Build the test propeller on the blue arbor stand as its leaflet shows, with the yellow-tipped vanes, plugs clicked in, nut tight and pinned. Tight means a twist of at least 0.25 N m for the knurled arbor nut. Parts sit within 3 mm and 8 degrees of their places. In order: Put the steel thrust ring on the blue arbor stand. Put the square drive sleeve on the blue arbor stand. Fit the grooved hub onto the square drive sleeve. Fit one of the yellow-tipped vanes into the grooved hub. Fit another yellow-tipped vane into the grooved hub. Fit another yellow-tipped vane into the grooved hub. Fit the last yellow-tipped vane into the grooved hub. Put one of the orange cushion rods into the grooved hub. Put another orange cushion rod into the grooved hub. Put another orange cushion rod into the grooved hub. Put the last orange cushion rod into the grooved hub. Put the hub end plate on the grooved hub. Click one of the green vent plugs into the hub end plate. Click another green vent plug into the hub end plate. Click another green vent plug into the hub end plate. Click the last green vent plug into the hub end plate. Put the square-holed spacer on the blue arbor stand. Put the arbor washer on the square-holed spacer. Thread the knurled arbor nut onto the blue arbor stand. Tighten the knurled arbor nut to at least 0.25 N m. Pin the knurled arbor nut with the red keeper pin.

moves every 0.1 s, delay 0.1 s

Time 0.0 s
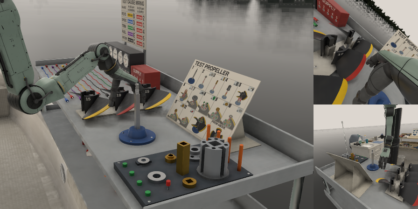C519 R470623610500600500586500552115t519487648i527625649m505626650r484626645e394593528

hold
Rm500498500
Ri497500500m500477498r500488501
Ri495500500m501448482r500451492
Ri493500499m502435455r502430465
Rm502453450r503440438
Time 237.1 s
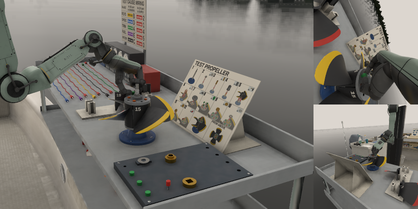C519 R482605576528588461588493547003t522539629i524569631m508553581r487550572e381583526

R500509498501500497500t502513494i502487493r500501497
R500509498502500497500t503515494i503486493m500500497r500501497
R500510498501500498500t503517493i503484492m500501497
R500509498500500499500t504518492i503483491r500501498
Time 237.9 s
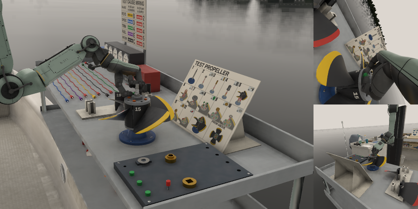C519 R482607576532587464587487547001t520541627i525568629m508554576r487552567e378583524

R500507498500500498500
R500507498500500498500
hold
R500507498500500499500
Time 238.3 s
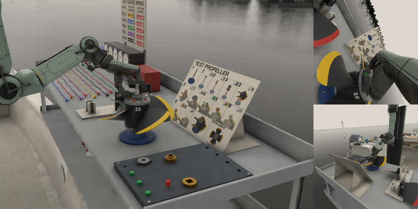C519 R482607576535587465587485547001t519541627i525568629m508554576r487552567e377583523

hold
hold
R501508499t507519491
R502508499
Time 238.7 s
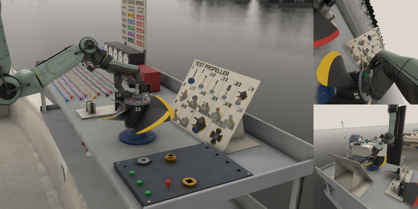C519 R482607576535587465587484547001t519541627i525568629m508554576r487552567e377583522

R501508499
R500508499
R499508499
R499508498
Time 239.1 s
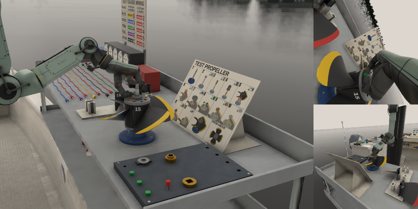C519 R482607576535587465587484547001t519541627i525568629m508554576r487552567e377583522

R499508497
R500508497
R501508497
R502508497t508519491i504482490
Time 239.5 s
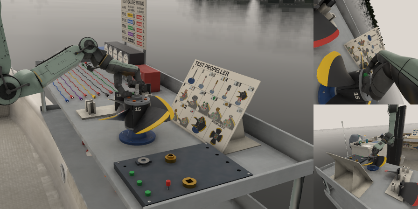C519 R482607576535587465587484547001t519541627i525568629m508554576r487552567e377583522

R502508498
R502508499
R501508499
R500508498
hold
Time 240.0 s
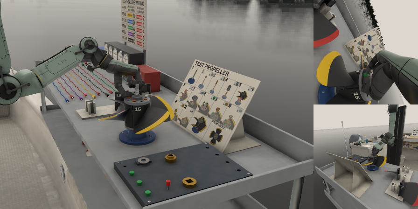C519 R482607576535587465587484547001t519541627i525568629m508554576r487552567e377583522

hold
R500505499
R500502500
R500500500t509520490
R500499500
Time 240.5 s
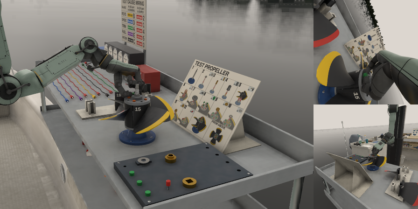C519 R482607576535587465587484547001t520541627i525568629m508554576r487552567e377583522

R500499500
hold
hold
Rt505516493i503486493
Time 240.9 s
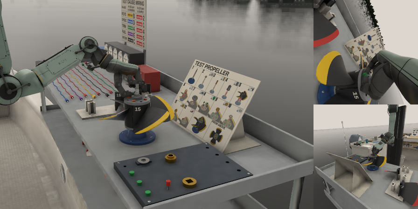C519 R482606576535587464587484547002t522541628i525568630m508554576r487552567e377583522

Rt502505498i501495498
Rt500499500i499500500
Ri498500500
Rt500499500i500500499
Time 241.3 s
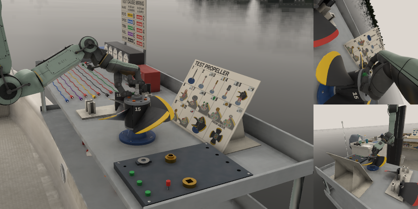C519 R482606576535587465587484547003t522540628i525569631m508554576r487552567e377583522

Ri500500499
Rt500497500i499502499
Rt500495501i498506499m500499504r500499503
Rt500495501i498507500m500500507r500499506
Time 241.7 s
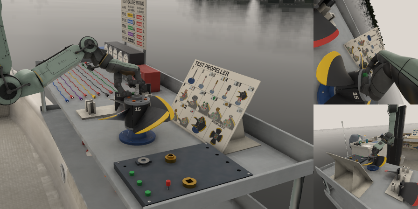C519 R482606576535587465587484547006t522538627i524571630m508554576r487552567e377583522

Rt501495501m500500507r500499506
Ri500501501m500500507r500499507
R500500500t501497502m500499506r500499506
R500498500m500499505r500498505
